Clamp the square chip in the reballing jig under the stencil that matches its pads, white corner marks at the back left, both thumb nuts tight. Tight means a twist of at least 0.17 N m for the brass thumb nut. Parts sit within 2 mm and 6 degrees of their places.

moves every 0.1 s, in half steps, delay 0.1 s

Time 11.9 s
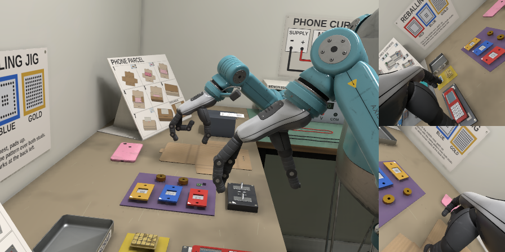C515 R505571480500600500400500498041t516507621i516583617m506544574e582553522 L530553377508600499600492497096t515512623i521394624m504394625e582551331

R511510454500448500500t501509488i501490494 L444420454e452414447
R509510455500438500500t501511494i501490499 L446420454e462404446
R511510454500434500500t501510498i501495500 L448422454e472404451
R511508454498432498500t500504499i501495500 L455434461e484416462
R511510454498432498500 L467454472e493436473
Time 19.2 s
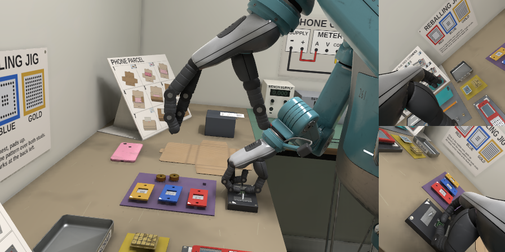C515 R537589436499600500400499505002t518534606i519558607m507544565e596567494 L512527362508600500600492497096t515512623i521394624m504394625e569518314

Rt500501500i500499500
Rt500499500i500501500
Rt500498500i500502500
hold
hold
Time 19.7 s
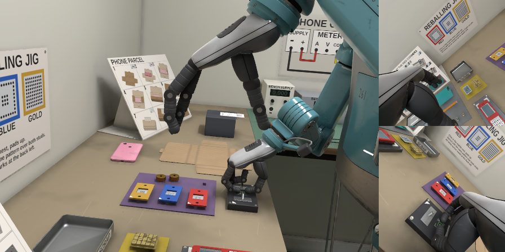C515 R537589435499600500400499505003t518533606i519558607m507544565e596567494 L512527362508600500600492497096t515512623i521394624m504394625e569519314

hold
Ri500502501
Rt500499501
hold
Rt500498501i499502501
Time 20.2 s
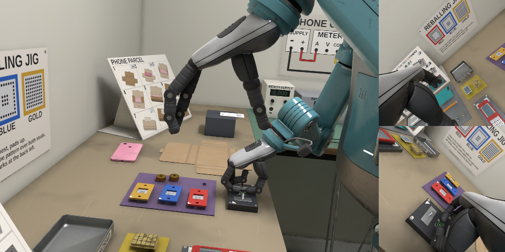C515 R537589435499600500400499505004t518533606i519559607m507544565e596567494 L512527362508600500600492497096t515512623i521394624m504394625e569518314

Rt500496501i499503501
Ri499503501
Ri499503501
Rt500501500
Rt500502499
Ri500502501
hold
R500500500t500497500i500506501m500500501
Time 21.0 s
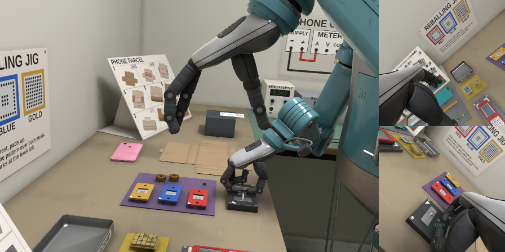C515 R537589435499600500400499505007t518531606i518562607m507544565e596567494 L512527362508600500600492497096t515512623i521394624m504394625e569518314

R500492500t499492501i498513501m500499505
R500482500t499487502i498515500m500500506
R498466500500496500500t498485505i498516505m500500506
R492456499500490500500t497485512i498515514m500500504
R475456497500476500500t498485515i499514516
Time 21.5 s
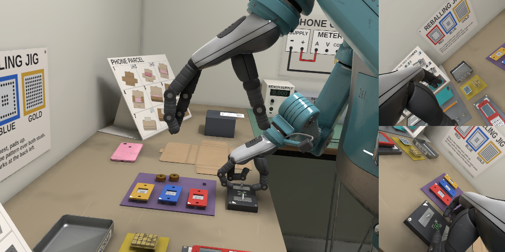C515 R537585436499600500400499504027t517518608i516578609m507544571e595567493 L512527362508600500600492497096t515512623i521394624m504394625e569518314

R459466495500460500500t502483512i500514510
R447480494500442500500m500500501e439468547
R443492494500432498500t501494502e434460558
R439500495500426498500t499497500
R439502495500426498500t498498500
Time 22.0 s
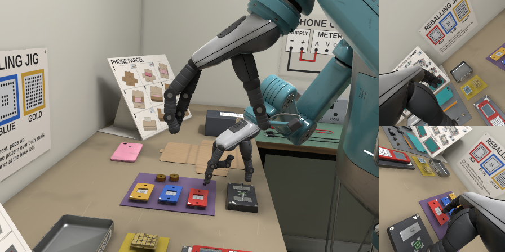C515 R526578434500600500407500464058t517497625i515598625m507544574e582560501 L512527362508600500600492497096t515512623i521394624m504394625e569518314

R439500495500426500500
R437500493498426500500
R437500495498426498500
R437500493498428498500
R439502493498438500500
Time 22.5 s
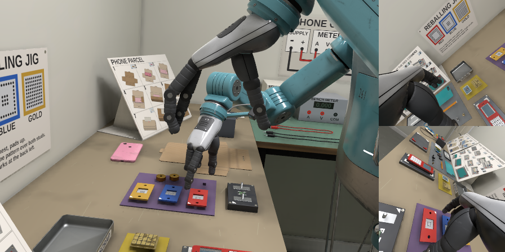C515 R510578433501600501450501413060t515495625i515598625m507544574e566547506 L512527362508600499600492497096t515512623i521394624m504394625e569518314

R441504493500452502500
R453508495500470502500
R465514496500486500500
R482516498500496500500
R492514501
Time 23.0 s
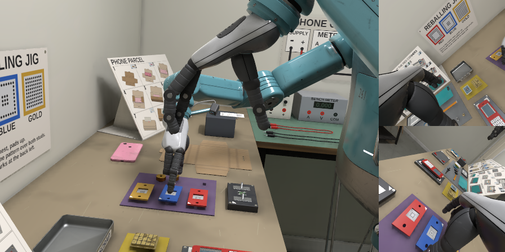C515 R497579431501600500485500401060t515495625i515598625m507544574e555536495 L512527362508600499600492497096t515512623i521394624m504394625e569518314

R498508500
R500504500
R500502500
hold
hold
R500508502
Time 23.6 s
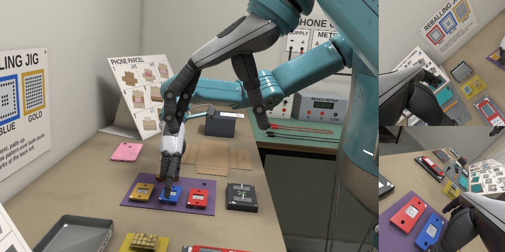C515 R496581431500600500486500401060t515495625i515598625m507544574e555536494 L512527362508600500600492497096t515512623i521394624m504394625e569518314

R502516502500498500500
R502522500
R500524498
R500518500
R500510500
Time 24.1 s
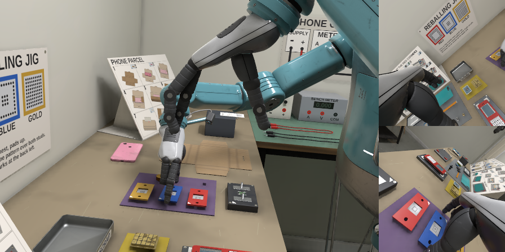C515 R496586431500600500486500401060t515495625i515598625m507544574e556537493 L512527362508600500600492497096t515512623i521394624m504394625e569519314

R500504500
hold
hold
Rt500502500i500496500
Rt500505500i500494500
Ri500494500
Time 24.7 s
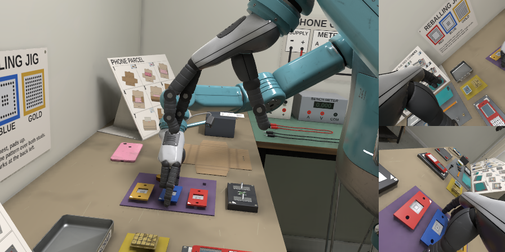C515 R496587431500600500486500401058t515497625i515596625m507544574e556537493 L512527362508600500600492497096t515512623i521394624m504394625e569518314

Rt500504500i500494497
Rt500504499i500494494
Rt500501500i500496499
Rt500506501i500495503m500500499
Rt500509501i500493504m500500497
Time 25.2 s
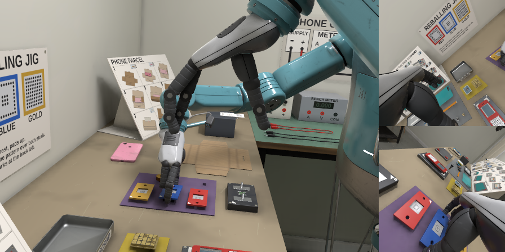C515 R496587431500600500486500401052t515499624i515590622m507544574e556537493 L512527362508600500600492497096t515512623i521394624m504394625e569519314

hold
Rt500509500i501491499m500500497
Rm500500497
Rm500500497
Rt500508501i500492500m500500497
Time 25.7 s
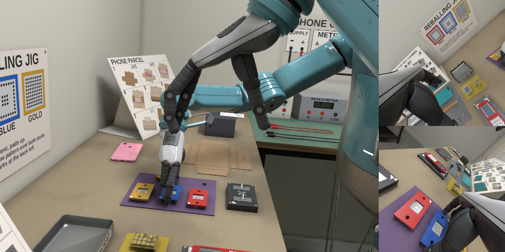C515 R496587431500600500486500401051t515501624i515589624m507544569e556537493 L512527362508600500600492497096t515512623i521394624m504394625e569519314

R500498500
R500492500m500500497
R502482500
R510468501t501509501m500500497e496492521
R523458503e501496530
